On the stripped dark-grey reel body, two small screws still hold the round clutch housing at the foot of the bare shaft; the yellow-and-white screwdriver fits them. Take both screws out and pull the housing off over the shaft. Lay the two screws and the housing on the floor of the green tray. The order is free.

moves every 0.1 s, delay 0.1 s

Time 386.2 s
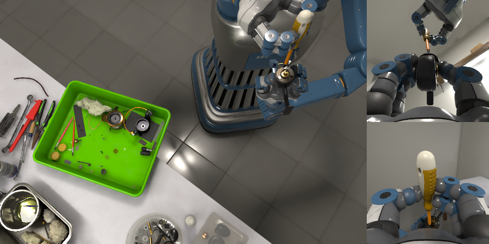C572 R550609326564497423424516436012t500482607i516517609m485516609e480599436 L556646323482402491402518501023t500523615i515478617m485477617e637690357

R501500501
hold
hold
R501500501
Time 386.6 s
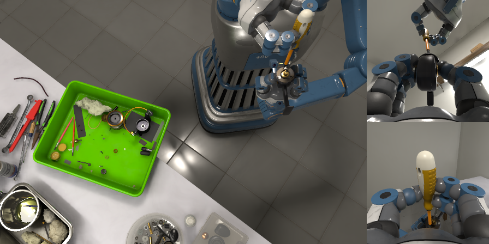C572 R551609327564497423424516437012t500482607i516517609m486516609e481598436 L556646323482402491402518501023t500523615i515478617m485478617e637690357

hold
Ri499491494m498491494
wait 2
R500499500
hold
R499499499
R498499498
hold
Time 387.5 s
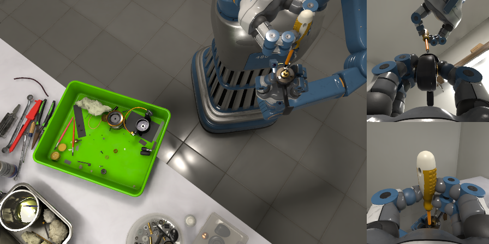C572 R551608326564497423424516436012t500482607i515517609m485516609e481598436 L556646323482402491402518501023t500523615i515478617m485478617e637690357

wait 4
R500500500
hold
hold
R500500500
hold
R500500500
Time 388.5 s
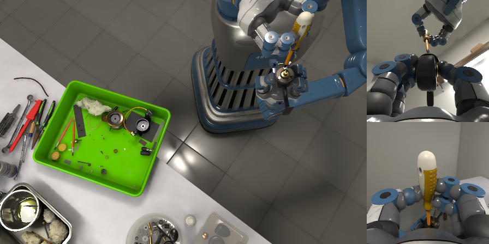C572 R550608326564497423424516437012t500482607i515517609m485516609e481598436 L556646323482402491402518501023t500523615i515478617m485478617e637690357

R500500500
hold
R500500500
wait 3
R500499500
hold
hold
R501500500
hold
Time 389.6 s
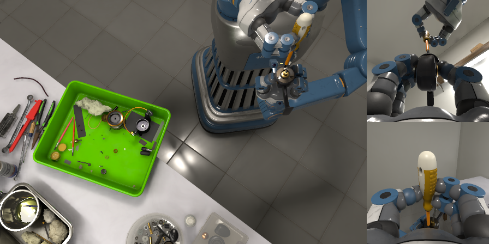C572 R550608325564497423424516437012t500482607i515517609m485516608e481598435 L556646323482402491402518501023t500523615i515478617m485478617e637690357

hold
R500499500
hold
R500500500
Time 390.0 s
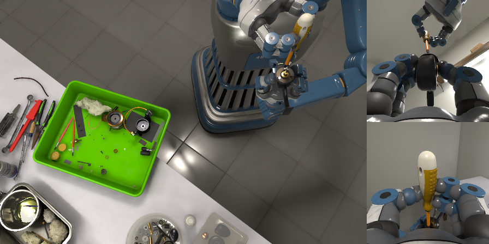C572 R551608325564497423424516437012t500482607i515517609m485516608e481598435 L556645323482402491402518501023t500523615i515478617m485478617e637690357

hold
hold
L500499500500503500500
L499499500501506501500
L499499501501506501500
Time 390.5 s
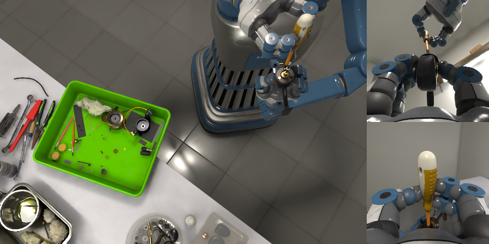C572 R550608325564497423424516437012t500482607i515517609m485516608e481598435 L556646323482402491402518504023t500523615i515478617m485478617e637690356

L499499501501506500500
L500498500501503500500
L500498500500499500500
R500500500 L500499500499496500500
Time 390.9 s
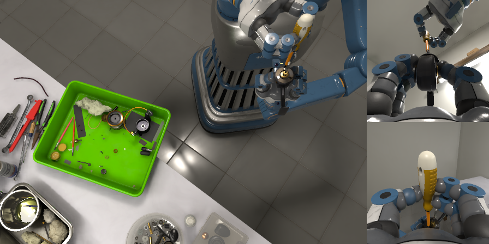C572 R550608325564497423424516437012t500482607i515517609m485516608e481598435 L556646323482402491402517510023t500523615i515478617m485478617e637690356

L500499501499494500500
L501498501499494500500
L501498500499496499500
L500498500499498499500
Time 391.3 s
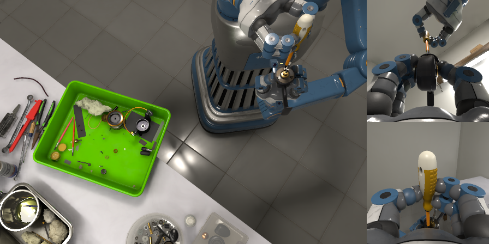C572 R550608325564497423424516437012t500482607i515517609m485516608e481598435 L556646323483402491402517503023t500523615i515478617m485478617e637691357

hold
hold
Rt500510492m499492495
R500499500e497503499
hold
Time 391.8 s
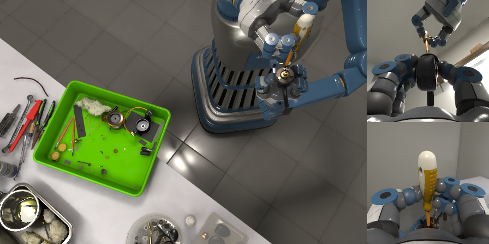C572 R550608325564497423424516437012t500482607i515517609m485516608e481598435 L556646323482402491402518501023t500523615i515478617m485478617e637690357

R499499500
L500499501
R499499501
hold
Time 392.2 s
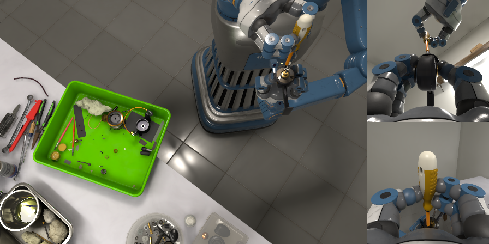C572 R550608325564497423424516437012t500482607i515517609m485516608e480599434 L556645323482402491402518501023t500523615i515478617m485478617e637690356

hold
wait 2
R500499501499500501500 Li492513493
R500499503498500501500
R500498503497500501500
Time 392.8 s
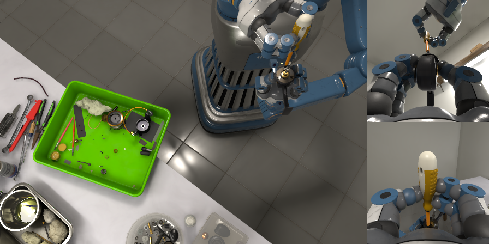C572 R550608325564497423424516436012t500482607i515517609m485516608e480599435 L556645323482402491402518501023t500523615i515478617m485478617e637690356

R500498503497500501500
hold
R500500501
hold
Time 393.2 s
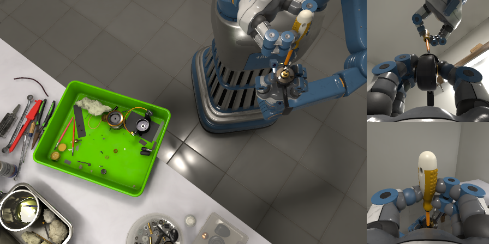C572 R550608326564495423424512436012t500482607i515517609m485516608e481599436 L556645323482402491402518501023t500523615i515478617m485478617e637690356

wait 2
R501500501
hold
R501501500
hold
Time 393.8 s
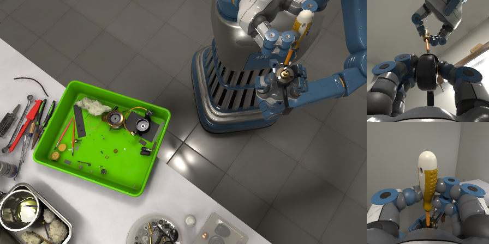C572 R550608326564495423424512436012t500482606i515517609m485516608e481598436 L556645323482402491402518501023t500523615i515478617m485478617e637690356

hold
R500500501
Rt500510493i501490494m500493496
hold
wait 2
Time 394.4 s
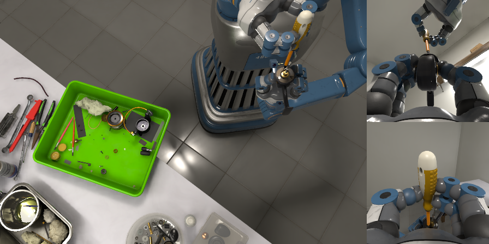C572 R550608326564495423424512436012t500482607i515517609m485516609e481598436 L556646323482402491402518501023t500523615i515478617m485478617e637690356

R501500501
hold
R501500501
hold
R501499501
R501499502
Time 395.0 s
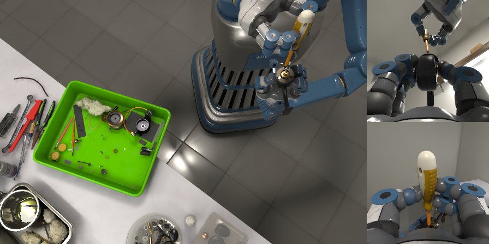C572 R551608326564495423424512436012t500482607i516517609m485516609e482598436 L556646323482402491402518501023t500523615i515478617m485478617e637690356

hold
hold
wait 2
R502499500
R503498499502500502500
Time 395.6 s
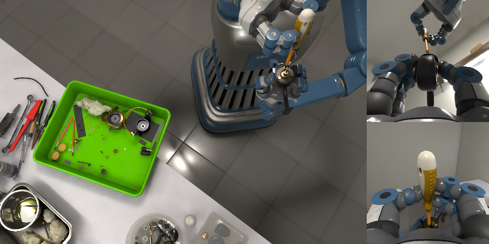C572 R551608326564495423424512436012t500482607i516517609m485516609e482598436 L556646323482402491402518501023t500523615i515478617m485478617e637690356

R505498497504500505500
R507497496506500507500
R508497495507500508500
R507498494506500508500e467528465
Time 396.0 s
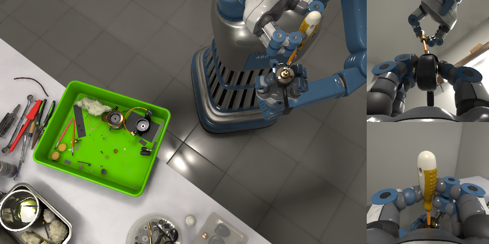C572 R553608325564504423424511437012t500482607i516517609m485516609e480599433 L556645323482402491402518501023t500523615i515478617m485478617e637690356

R504500495505500506500e479521471
R504502499504500504500e491509484 Le499497499
Re497503494
hold
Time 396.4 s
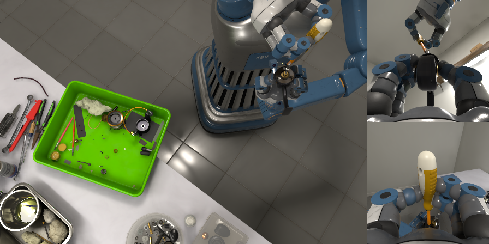C572 R556608323563515424423509437012t500482607i516517609m485516609e470608422 L556646323482402491402518501023t500523615i515478617m485478617e637690356

R500500500
hold
hold
hold
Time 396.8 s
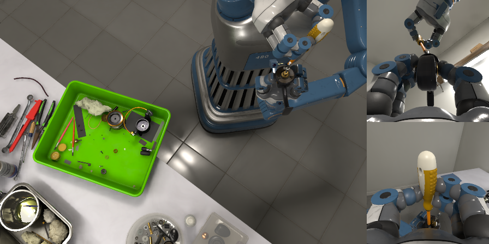C572 R556608323563516424422509437012t500482607i516517609m485516609e470608422 L556645323482402491402518501023t500523615i515478617m485478617e637690356

R499500501
hold
R499501500
R499501500
hold
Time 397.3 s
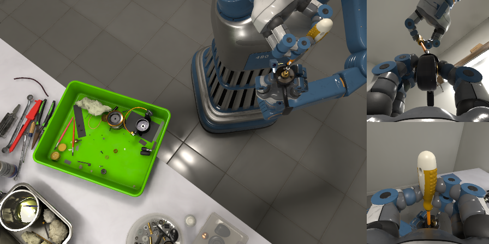C572 R555608323563516424422509437012t500482607i516517609m485516609e470608422 L556645323482402491402518501023t500523615i515478617m485478617e637690356

hold
Lm509513493
hold
R500500500
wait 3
R501500500
hold
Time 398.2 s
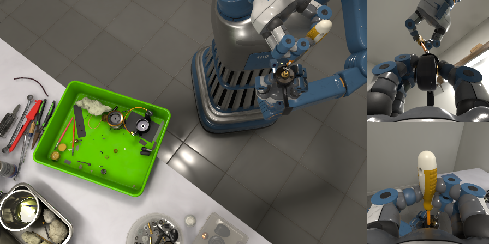C572 R555608323563516424422509437012t500482607i516517609m485516609e470608422 L556646323482402491402518501023t500523615i515478617m485478617e637690356

R501500500
hold
hold
R499500501
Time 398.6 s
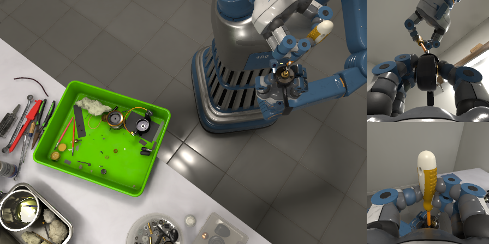C572 R556608323563516424422508437012t500482607i516517609m485516609e470607422 L556646323482402491402518501023t500523615i515478617m485478617e637690356

R498500501
hold
R499500500
hold
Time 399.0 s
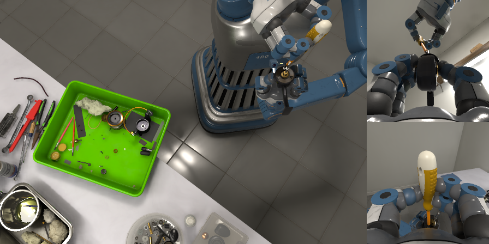C572 R555608323563516424422509437012t500482607i516517609m485516609e470608422 L556646323482402491402518501023t500523615i515478617m485478617e637690356

hold
R499500501500500499500
R498500501500500497500
R497500500500500496500
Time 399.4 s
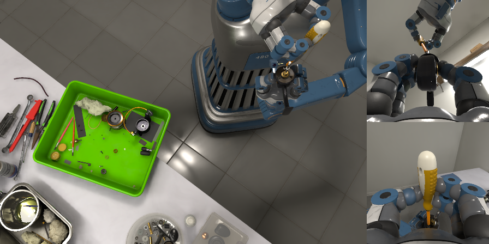C572 R555609323563515424423510437012t500482607i515517609m485516609e469608422 L556646323482402491402518501023t500523615i515478617m485478617e637690356

R497500500500500497500i499490494m499492495
R497500500500501497500
R497500501500501497500
R497500501500500497500
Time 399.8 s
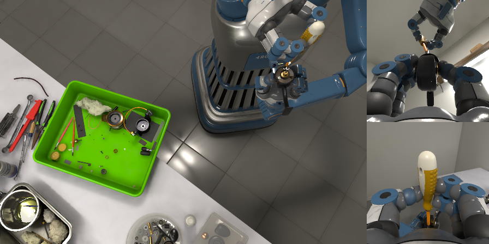C572 R553609323563512423423514438012t500482607i515517609m485516609e470607424 L556646323482402491402518501023t500523615i515478617m485478617e637690356

R497500500500500496500
R498500500
hold
R500500501
